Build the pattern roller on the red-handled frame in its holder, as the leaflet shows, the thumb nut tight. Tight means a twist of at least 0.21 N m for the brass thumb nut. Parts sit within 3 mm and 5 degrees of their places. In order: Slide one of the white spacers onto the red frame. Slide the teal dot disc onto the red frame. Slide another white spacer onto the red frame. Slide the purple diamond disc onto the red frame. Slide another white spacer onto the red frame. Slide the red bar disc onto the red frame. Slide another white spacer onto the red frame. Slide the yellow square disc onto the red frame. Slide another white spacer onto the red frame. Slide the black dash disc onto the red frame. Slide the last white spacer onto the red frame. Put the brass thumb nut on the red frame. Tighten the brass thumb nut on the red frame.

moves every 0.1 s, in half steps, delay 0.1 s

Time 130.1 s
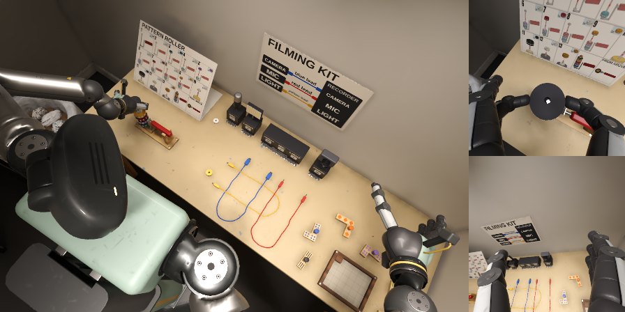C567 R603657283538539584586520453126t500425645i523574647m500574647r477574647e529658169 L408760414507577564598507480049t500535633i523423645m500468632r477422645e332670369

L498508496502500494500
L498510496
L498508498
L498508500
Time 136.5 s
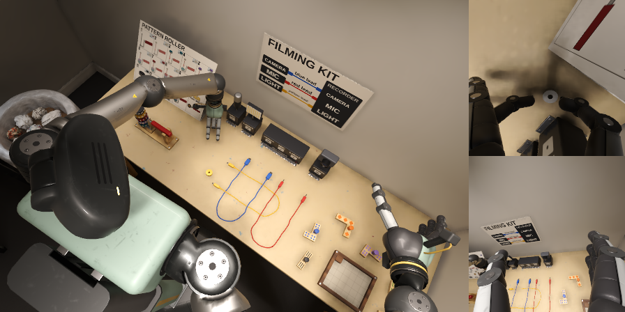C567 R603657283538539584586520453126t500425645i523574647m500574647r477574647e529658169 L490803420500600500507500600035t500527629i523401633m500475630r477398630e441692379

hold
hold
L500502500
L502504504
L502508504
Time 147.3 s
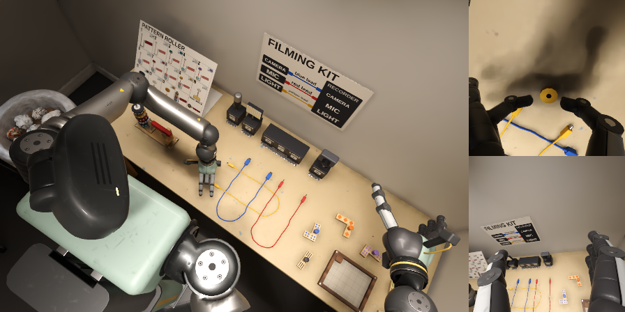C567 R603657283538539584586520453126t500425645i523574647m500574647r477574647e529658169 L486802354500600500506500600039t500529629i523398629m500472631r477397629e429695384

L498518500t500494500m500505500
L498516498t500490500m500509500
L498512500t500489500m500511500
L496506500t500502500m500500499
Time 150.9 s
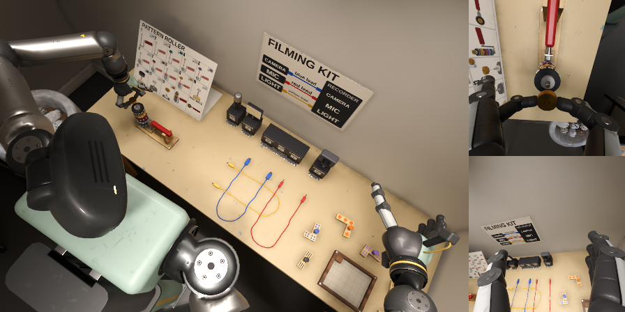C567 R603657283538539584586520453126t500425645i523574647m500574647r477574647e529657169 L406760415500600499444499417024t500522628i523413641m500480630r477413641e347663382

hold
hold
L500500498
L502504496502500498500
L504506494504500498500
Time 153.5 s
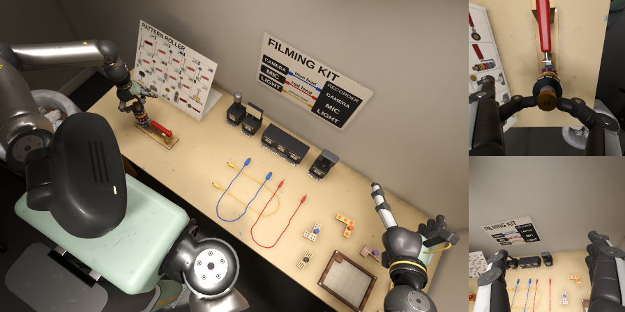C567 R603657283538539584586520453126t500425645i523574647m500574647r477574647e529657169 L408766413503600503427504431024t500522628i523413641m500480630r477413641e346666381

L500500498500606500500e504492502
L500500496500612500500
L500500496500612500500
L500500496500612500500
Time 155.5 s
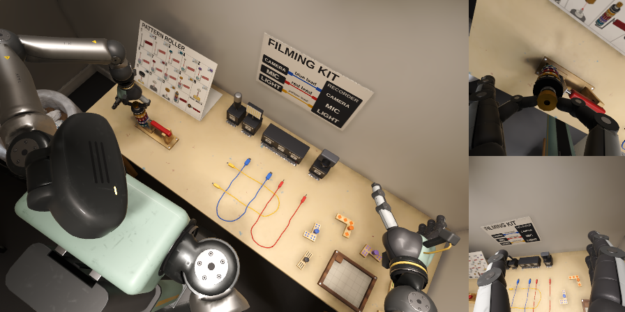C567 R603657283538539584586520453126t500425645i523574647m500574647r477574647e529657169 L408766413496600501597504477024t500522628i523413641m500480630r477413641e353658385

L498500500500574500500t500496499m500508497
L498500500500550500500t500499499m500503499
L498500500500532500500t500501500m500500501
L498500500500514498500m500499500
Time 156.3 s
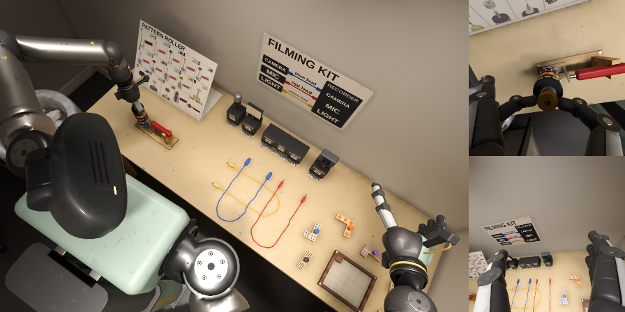C567 R603657283538539584586520453126t500425645i523574647m500574647r477574647e529657169 L408766413497600503564504423028t500524628i523413641m500479631r477413641e351658384

Lt500504500
Lt500502500
L498498498500496500500i500493495r500493495
L498498498500480500500t500500501i500489492r500489492
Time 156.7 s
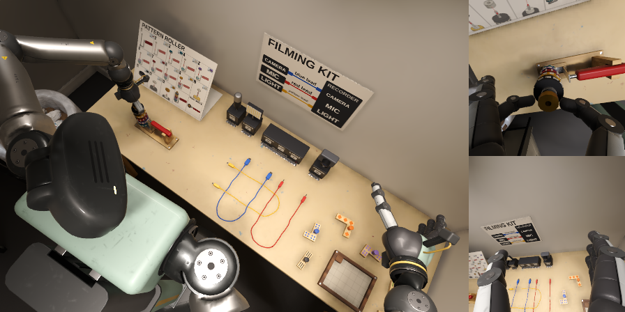C567 R603657283538539584586520453126t500425645i523574647m500574647r477574647e529657169 L408766413497600503564504423035t500528628i523413641m500475631r477413641e351658384

L500500498500460498500i500489491r500489492
L500500498500428496500i500492494r500492494
L498500498500400496500i500494495r500494495e494502498
L496500498502388496500
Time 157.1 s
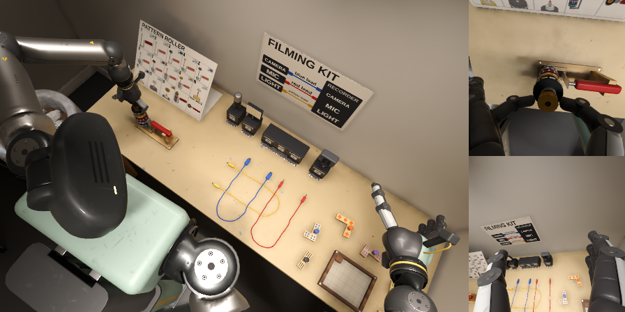C567 R603657283538539584586520453126t500425645i523574647m500574647r477574647e529657169 L408766413498600502589503455035t500528629i523401632m500475631r477401633e351659384

L498498498502384496500i500498498r500497497
L498500496500384496500
L498500498500386498500
L500500498500384498500i500497497r500497497e500504500
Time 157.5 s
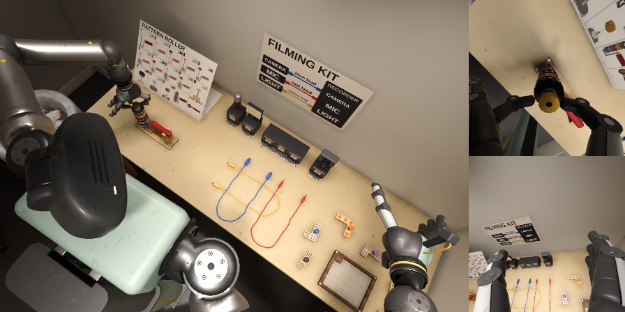C567 R603657283538539584586520453126t500425645i523574647m500574647r477574647e529657169 L408766412499600502593500538035t500528629i523400631m500475631r477400632e349661383

L500498498500384498500
L500498498500386498500
L498500498498386498500
L498500498498384498500e498504500
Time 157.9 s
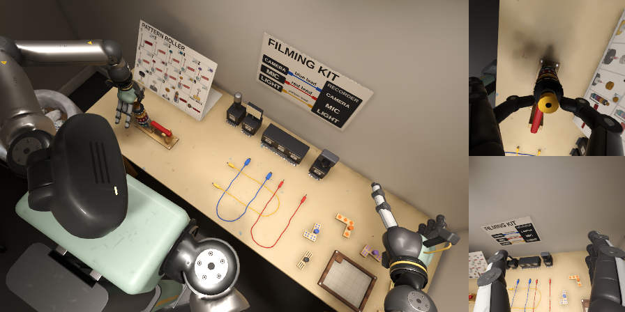C567 R603657283538539584586520453126t500425645i523574647m500574647r477574647e529658169 L408766412499600501531500595035t500528629i523400631m500475631r477400632e349663383

L500500498500384498500
L500498500500384498500
L498500498500386500500
L500498500500386500500e502502502
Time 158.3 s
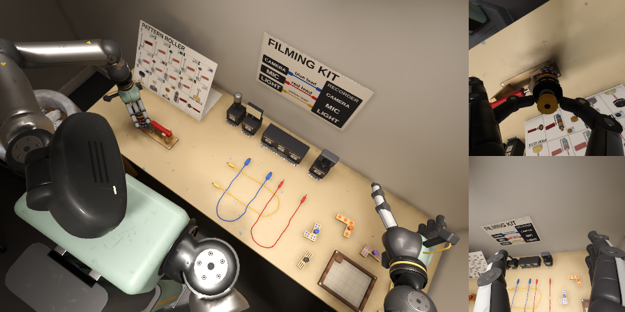C567 R603657283538539584586520453126t500425645i523574647m500574647r477574647e529657169 L408766412500600500448500585035t500528629i523400631m500475631r477400632e348664383

L500498500500384500500
L498498500500384500500
L498500498498386500500
L500498500500386498500e500502502
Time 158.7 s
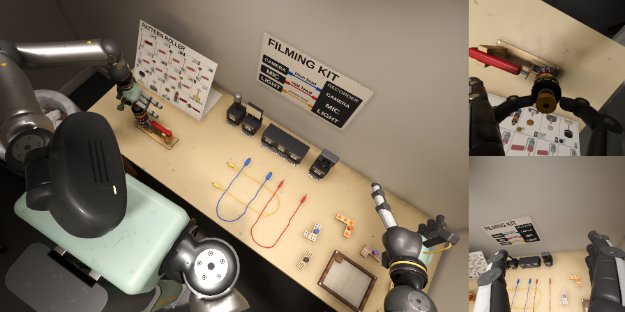C567 R603657283538539584586520453126t500425645i523574647m500574647r477574647e529657169 L408766413500600500401500515035t500528629i523400631m500475631r477400632e348665383

L498500500500386500500
L498498500500386500500
L498498498500386500500t500498500i500498498m500502500r500497497
L498500498500384500500t500495500m500505500e500502500
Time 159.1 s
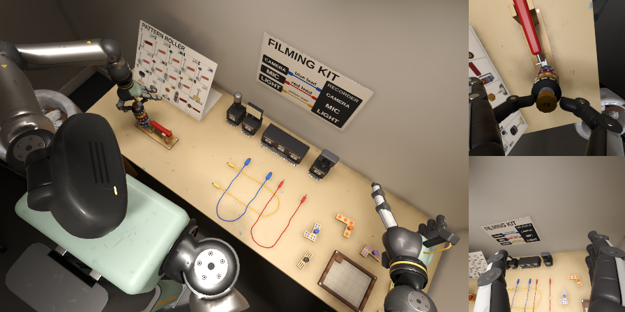C567 R603657283538539584586520453126t500425645i523574647m500574647r477574647e529658169 L408766413500600500424500435035t500528629i523400631m500475631r477400632e348667383

L498500498500388500500t500495500m500505500
L498498498500408500500t500496500m500505500r500497497
L498498498500430500500t500497500m500500499
L500498500500466498500t500501499m500502499
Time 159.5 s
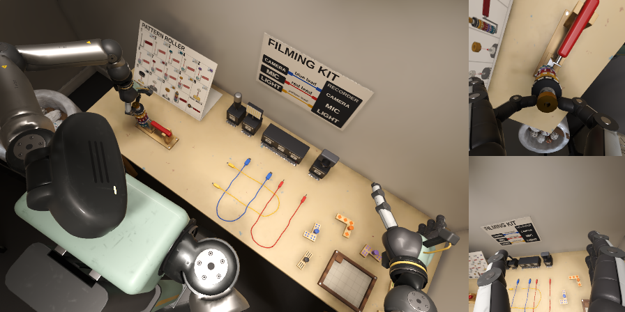C567 R603657283538539584586520453126t500425645i523574647m500574647r477574647e529657169 L408766413500600500489500401027t500524629i523400632m500479631r477401632e348668382

L498500498500502498500t500499498i500499499m500507497r500499499
L498500498500534500500t500497498i500503502m500510496r500502502
L500498498500562500500t500498499i500506505m500505498r500505504
L500498498500588500500m500504499r500505504e506492504
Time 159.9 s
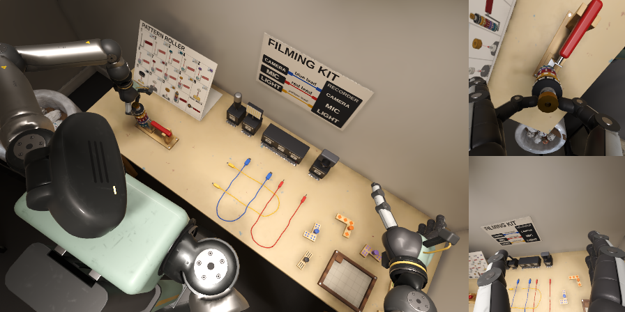C567 R602657283538539584586520453126t500425645i523574647m500574647r477574647e529657169 L408766413500600500480500402026t500524629i523404635m500481630r477403634e348668382

L500498498502604500500t500497499i500503502m500505499r500504503
L500498498502612500500t500496498i500503502m500506498r500504503
L498498496500612500500t500495498m500508497
L498498496500614500500i500504502r500503502e504492504
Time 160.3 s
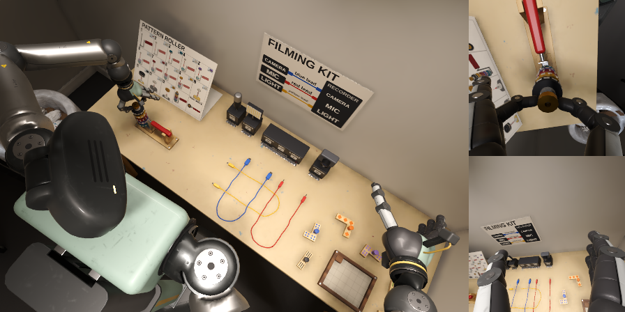C567 R603657283538539584586520453126t500425645i523574647m500574647r477574647e529657169 L408766413500600500417500444026t500524629i523409639m500481630r477408638e348667382

L498500498500614500500t500494498i500504503m500509496
L500498498500614500500i500505503m500510496r500502501
L498498498500612500500t500493497m500511495r500502501
L498500498500614500500i500501500r500503502e504488502
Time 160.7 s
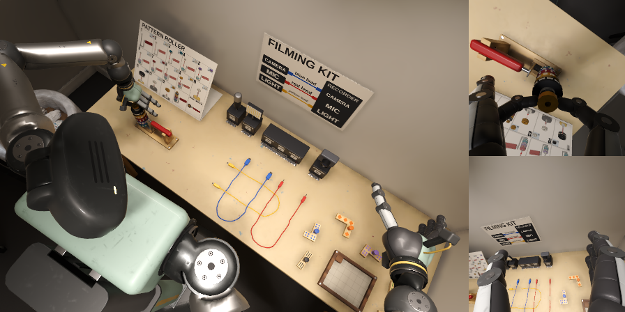C567 R603657283538539584586520453126t500425645i523574647m500574647r477574647e529657169 L408766412500600500403500525025t500523629i523414642m500481630r477411640e348666383

L496500498502614500500i500501500r500504502
L496498498502612500500i500502501
L496498498500614500500i500504502
L496500500500612500500i500504502r500503501
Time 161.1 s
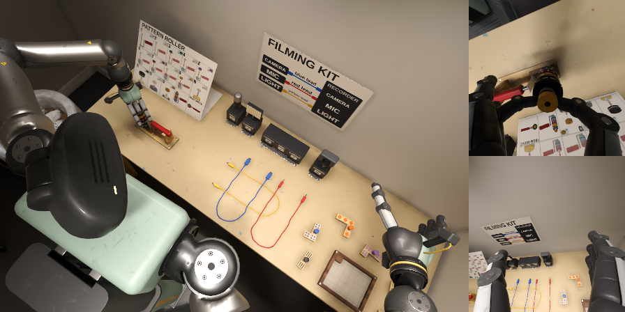C567 R603657283538539584586520453126t500425645i523574647m500574647r477574647e529657169 L408766412500600500455500589024t500523628i523416642m500481630r477416642e349664383

L496500500500614500500r500504502e502490502
L496498500500614500500i500503501r500504502
L498498500500614500500i500503501r500504502
L498500500500612500500
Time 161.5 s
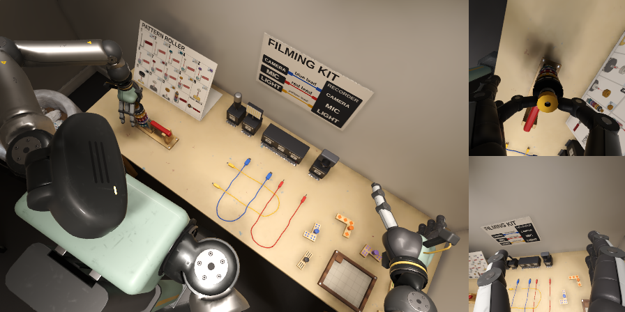C567 R603657283538539584586520453126t500425645i523574647m500574647r477574647e529657169 L408766412500600500538500592024t500523628i523420644m500481630r477420644e349663383

L498498500500612500500e500490502
L496498498500616498500
L498500498500616498500e500488500
L498500500500614500500
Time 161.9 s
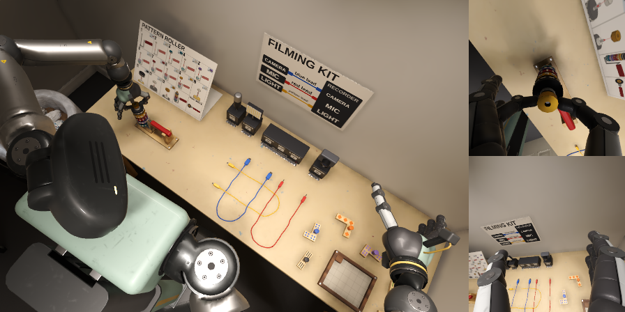C567 R603657283538539584586520453126t500425645i523574647m500574647r477574647e529658169 L408767412500600500594500533024t500523628i523422645m500481630r477422645e349662383

L498498500502614500500
L498498500500612500500
L498498500500610500500t500495498m500508497
L498498500500590498500t500498499m500503499
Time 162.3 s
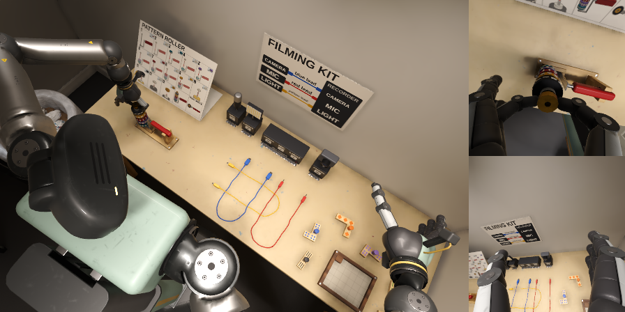C567 R603657283538539584586520453126t500425645i523574647m500574647r477574647e529658169 L408767413499600500587500450024t500523628i523422645m500481630r477422645e350660384

L498498500500568498500t500501500m500501500
L498498498500538500500m500499500
L500500498500514500500t500501500
Lt500501500m500499500
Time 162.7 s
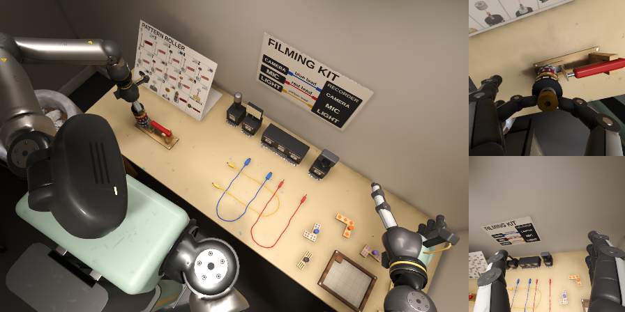C567 R603657283538539584586520453126t500425645i523574647m500574647r477574647e529658169 L408766413500600500559500419027t500524629i523422645m500479631r477422645e350659384

Lt500503500m500498500
Lt500505500m500496499
L498498498t500504500m500496499
Lt500501500i500492496r500492496
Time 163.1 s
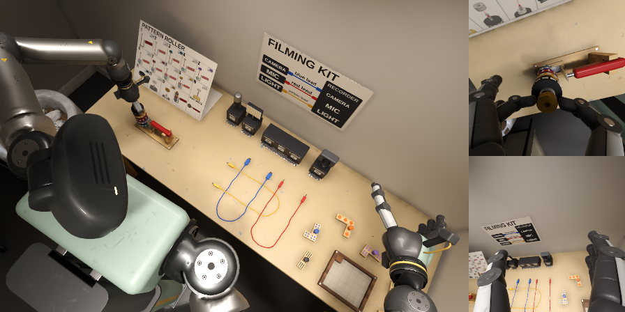C567 R603657283538539584586520453126t500425645i523574647m500574647r477574647e529658169 L408767413500600500559500419033t500527629i523422645m500476631r477422645e350660384

L498498500500496500500i500486492r500486492
L498498500500480500500i500486492r500486492
L498498498500458500500i500487491r500487491
L498500496500426500500i500490492r500489491
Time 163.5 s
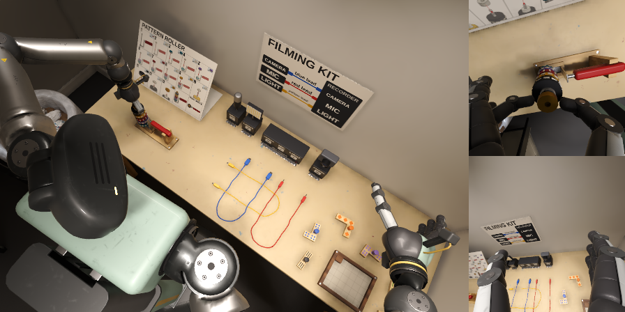C567 R603657283538539584586520453126t500425645i523574647m500574647r477574647e529658169 L408766413500600500567500426036t500528628i523409638m500474630r477408638e350660384

L498500496500400500500i500491493r500491493
L498498498500386500500i500495496
L498498498500380500500i500497498
L498498498500384500500i500498499
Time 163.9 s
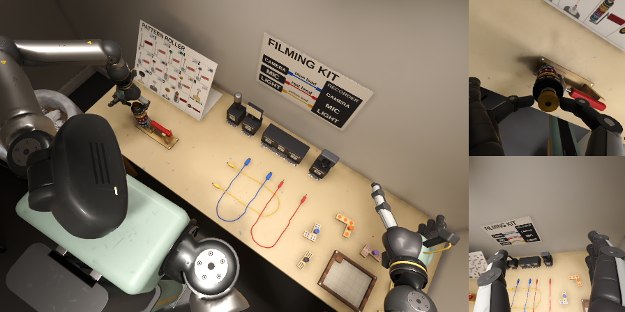C567 R603657283538539584586520453126t500425645i523574647m500574647r477574647e529658169 L408766413500600500600500491036t500528629i523399630m500474630r477398629e349662383

L498498498500382500500e498500500
L500498498500380500500
L500498498500382500500
L498500496500382500500
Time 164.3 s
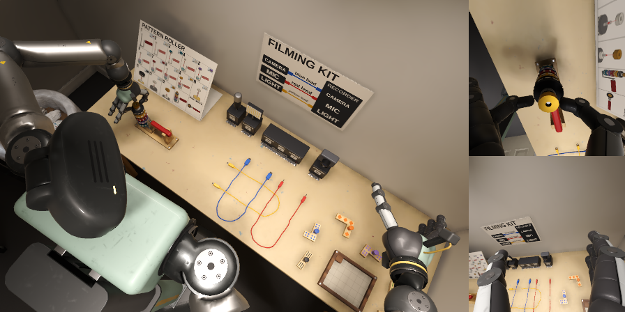C567 R603657283538539584586520452126t500425645i523574647m500574647r477574647e529657169 L408766412500600500570500571036t500528629i523397629m500474630r477398629e348663383

L500498496500384500500
L500498498500382500500e502504502
L500498500500382500500
L498500498498384500500
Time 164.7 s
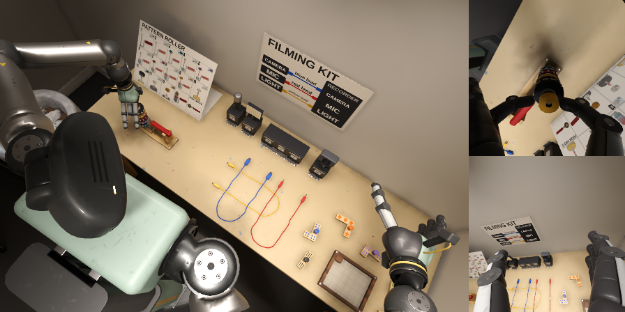C567 R603657283538539584586520453126t500425645i523574647m500574647r477574647e529657169 L408766412500600500490500599036t500528629i523397629m500474630r477398629e348665383

L498500498498384500500
L500498500500382500500e502502502
L500498500500384500500
L500498498500384500500
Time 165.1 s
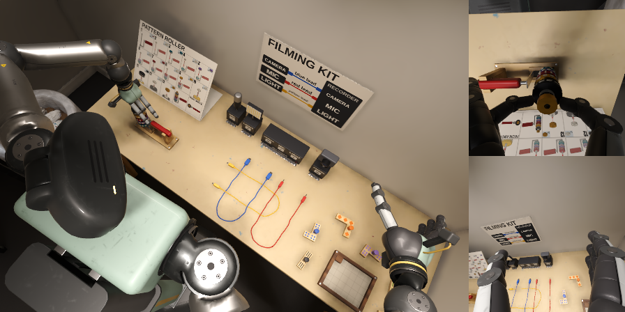C567 R603657283538539584586520453126t500425645i523574647m500574647r477574647e529657169 L408766412500600500417500555036t500528629i523397629m500474630r477398629e348666382

L498498498500384500500
L498498500500382500500e502502502
L498500500500382500500
L500498500500382500500
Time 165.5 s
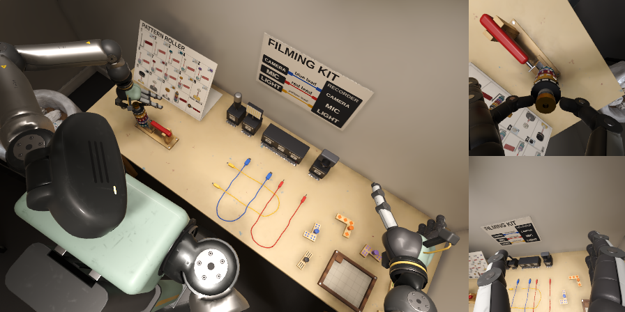C567 R603657283538539584586520453126t500425645i523574647m500574647r477574647e529657169 L408766412500600500404500471036t500528629i523397629m500474630r477398630e348667382

L498500498500384500500t500498500m500501500
L498498500500382500500t500495500m500505500e500504500
L496498500500386500500
L498498498500404500500m500504500
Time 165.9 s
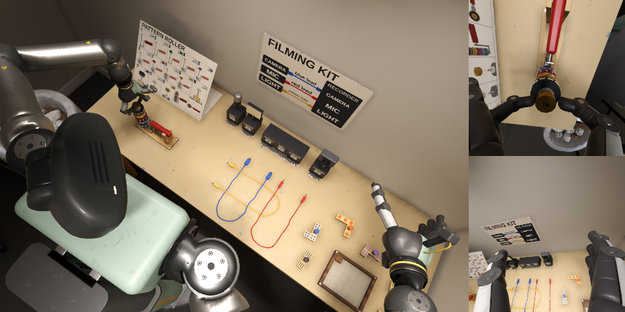C567 R603657283538539584586520453126t500425645i523574647m500574647r477574647e529657169 L408766413500600500460500408031t500525629i523397629m500476630r477398630e348669382

L498500498500430500500t500497500m500499500
Lm500499500
L498498500500500498500t500501499m500504499
L498498498500534498500t500499498i500503503m500509497r500503503e502492502
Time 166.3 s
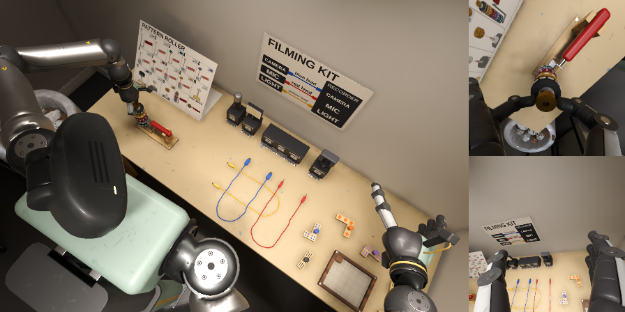C567 R603657283538539584586520453126t500425645i523574647m500574647r477574647e529657169 L408766413500600500500500400028t500522629i523397629m500477631r477398630e347670382

L498500498502562500500t500496497i500507506m500511495r500507506
L500500498502588500500m500509496r500508506
L500498496500604500500t500494498i500507505m500509497r500507506
L500498496500614500500i500506505r500506505
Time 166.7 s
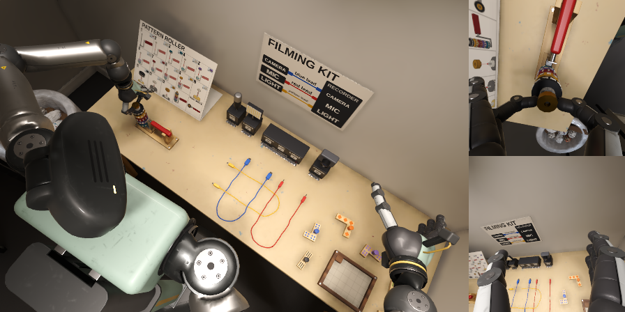C567 R603657283538539584586520453126t500425645i523574647m500574647r477574647e529657169 L408766413500600500451500413025t500523628i523403634m500480629r477405636e347668382

L500498496500614500500i500507505r500507504e502492502
L500498496500614500500t500494498i500507504m500510496r500505503
L500498498500614500500
L500500498500612500500i500505503
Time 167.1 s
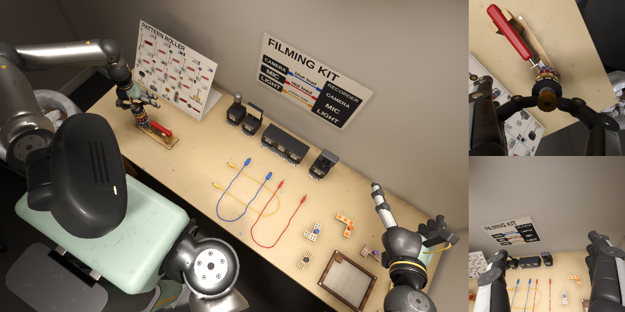C567 R603657283538539584586520453126t500425645i523574647m500574647r477574647e529658169 L408766412500600500402500480025t500523628i523412640m500480630r477415642e347667382

L500500498502614500500i500507504e506490504
L498498496502614500500
L498498496500612500500
L498500498500614500500
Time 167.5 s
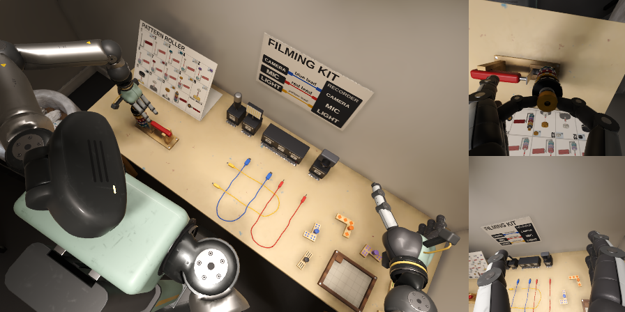C567 R603657283538539584586520453126t500425645i523574647m500574647r477574647e529657169 L408766412500600500421500561025t500523628i523419644m500480630r477416643e348666383

L498500500500612500500
L496500498500614500500e500490500
L496500498500614500500
L496498500500614500500
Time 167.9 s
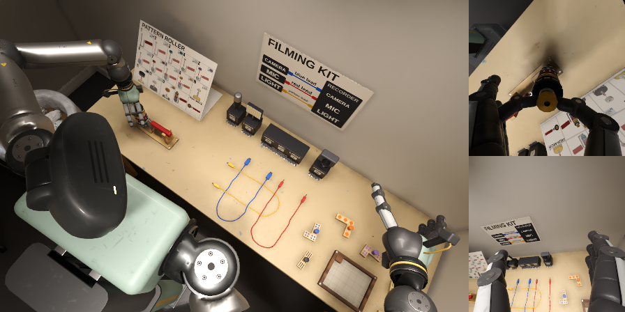C567 R603657283538539584586520453126t500425645i523574647m500574647r477574647e529657169 L408766412500600500493500600024t500522628i523420644m500480630r477416643e348665383

L496498500500614500500
L496500500500614498500e500488500
L496500500500612498500
L496500500502614500500
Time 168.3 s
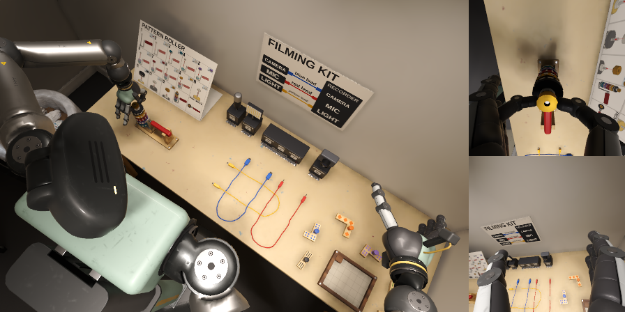C567 R603657283538539584586520453126t500425645i523574647m500574647r477574647e529657169 L408766412500600500570500571025t500522628i523420644m500480630r477416643e349664383

L496500500502612500500
L498500500500614500500
L498500500500612500500e504492502
L498500500500616500500
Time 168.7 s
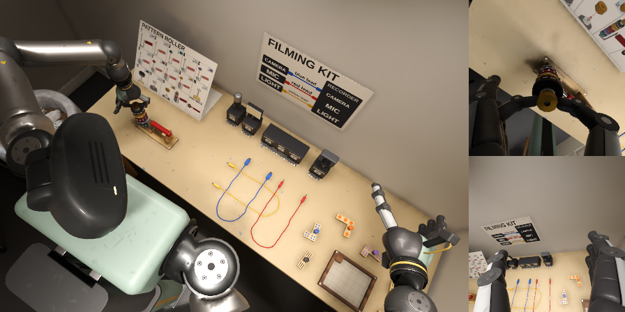C567 R603657283538539584586520453126t500425645i523574647m500574647r477574647e529657169 L408767412500600500600500494024t500522628i523420644m500480630r477416643e349663383

L498500500500610500500t500496499m500508497r500496497
L498500500500590500500t500499500m500503499r500498499
L498498498500568500500t500501500m500499500r500499500e504490502
L498500498500540500500
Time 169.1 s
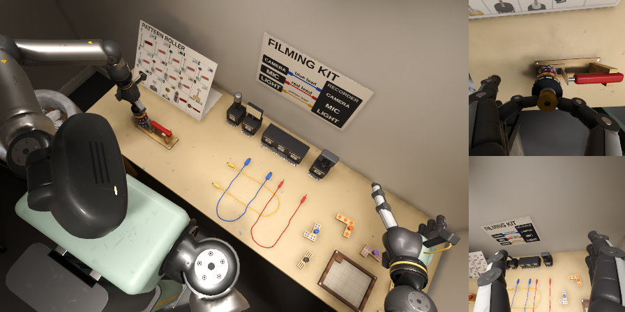C567 R603657283538539584586520453126t500425645i523574647m500574647r477574647e529658169 L408767412500600500570500429026t500523628i523420644m500480630r477417644e349661383

L498500500t500501500m500499500
Lm500499500
Lt500503500i500496498m500496500r500497498
Lt500504500m500496500
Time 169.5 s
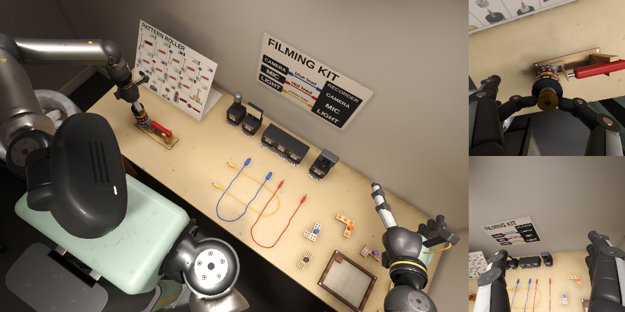C567 R603657283538539584586520453126t500425645i523574647m500574647r477574647e529658169 L407767413500600500562500421029t500524628i523420644m500478631r477416643e350660384

Lt500505500r500498499
L498498498500498498500t500502500i500492495r500493496
L498498498500482500500i500488492r500489493
L500498498500458500500i500488492r500493495
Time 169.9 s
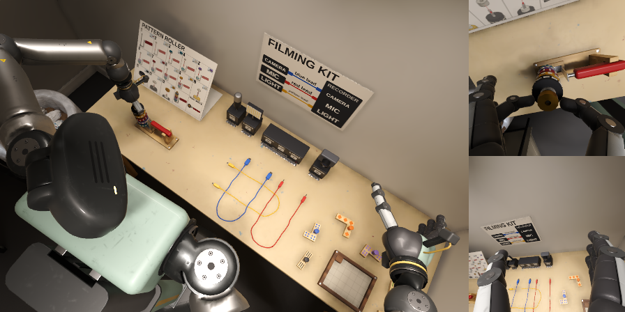C567 R603657283538539584586520453126t500425645i523574647m500574647r477574647e529658169 L407767412500600500563500423036t500528628i523413641m500475631r477410640e349660383

L500498498500426500500i500489491r500491492
L498500498500398500500t500499501i500492494r500493494
L498500498500386500500i500494495e498502500
L498500498500384500500r500495495
